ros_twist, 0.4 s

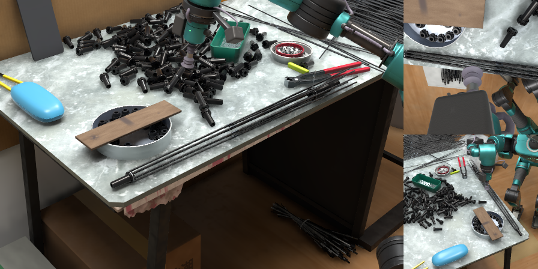R 641 -141 836, 22 2 -98, -48 -87 -13, 40. Camera 549 895 1344, 5 -84 -54, -100 -7 1

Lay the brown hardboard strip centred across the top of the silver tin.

twist: {linear: {x: -0.016, y: -0.002, z: 0.015}, angular: {x: 0.00, y: 0.00, z: 0.00}}
gripper: {position: 0.040}
